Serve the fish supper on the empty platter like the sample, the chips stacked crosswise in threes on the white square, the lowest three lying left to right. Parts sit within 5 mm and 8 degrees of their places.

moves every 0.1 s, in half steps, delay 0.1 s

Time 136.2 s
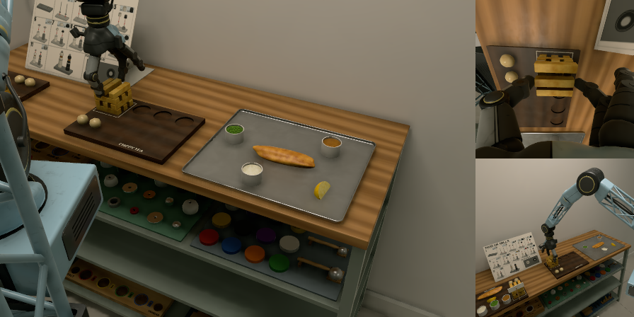C537 R408662557501600503544497590075t500450676i530613666m500548678r470613666e400513472

hold
hold
hold
R500498500t500502500m500497500
R500498500499502498500t500501500m500499500
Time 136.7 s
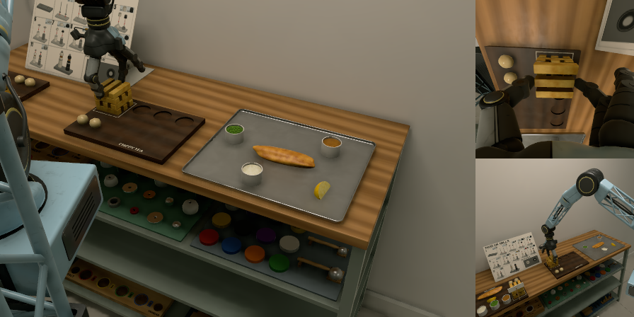C537 R408663557501600503544497590075t500450676i530613666m500548678r470613666e400514472

Rt500499500m500501500
R500500500500500500500
Rt500498500m500501500
Rm500501500
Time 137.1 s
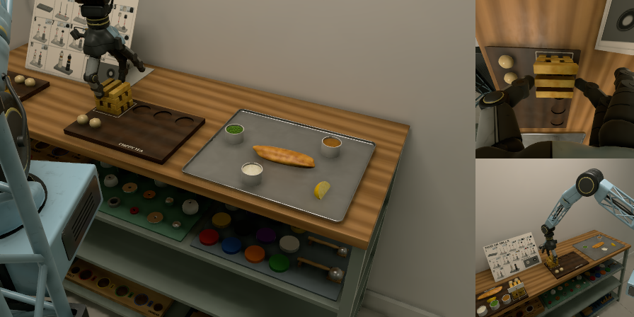C537 R408663557501600503544497590077t500449676i530613666m500549678r470613666e400514472

R500490500t500496500m500503500
R500480500t500496500m500504500
R502470499i500501499r500501499
R502470499i500506496r500506496
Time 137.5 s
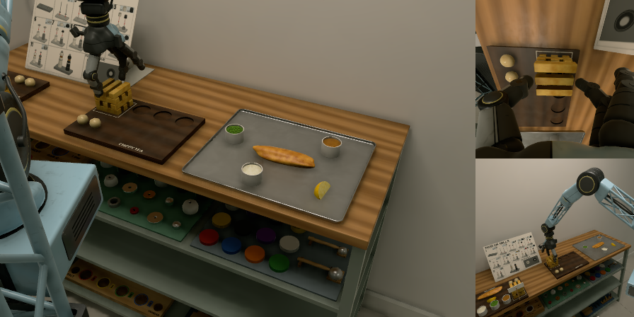C537 R408661557501600503544497590083t500446676i530613666m500552678r470613666e400513472

R500478500i500509493r500509493
Ri500509493r500509493
Ri500506495r500506495
Rr500504497
